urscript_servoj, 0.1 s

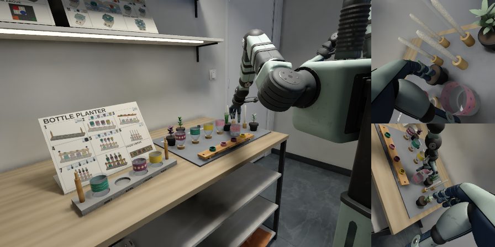R joints 170 -9 -46 121 -69 -34 -42, 389 -237 1132, 1 0 -100, 64 76 1, 81, tips 13 -10 103, 18 89 104, 3 90 105, -11 90 102. L joints 130 -12 15 92 11 0 7, 594 50 909, 0 0 -100, -99 12 0, 76, tips 13 5 104, 20 -84 105, 5 -83 105, -8 -34 55. Torso joints 711. Base. Camera -389 629 1218, 93 -25 -28, -28 -96 -5
servoj([2.9626, -0.1506, -0.7972, 2.1150, -1.1995, -0.5922, -0.7304]) # right
rq_move(0) # right
set_thumb([0.013, -0.010, 0.103]) # right
set_index([0.018, 0.089, 0.104]) # right
set_middle([0.003, 0.090, 0.105]) # right
set_ring([-0.011, 0.090, 0.102]) # right
servoj([2.2613, -0.2165, 0.2701, 1.6005, 0.1937, 0.0018, 0.1285]) # left
rq_move(15) # left
set_thumb([0.013, 0.005, 0.104]) # left
set_index([0.020, -0.084, 0.105]) # left
set_middle([0.005, -0.083, 0.105]) # left
set_ring([-0.008, -0.034, 0.055]) # left
set_torso([0.711])
set_base([0.000, 0.000, 0.0000])

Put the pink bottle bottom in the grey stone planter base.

servoj([2.2514, -0.2116, 0.2779, 1.5968, 0.2038, 0.0073, 0.1226]) # left
rq_move(21) # left
set_thumb([0.013, 0.003, 0.104]) # left
set_index([0.020, -0.081, 0.105]) # left
set_middle([0.005, -0.082, 0.105]) # left
set_base([0.000, 0.000, 0.0003])
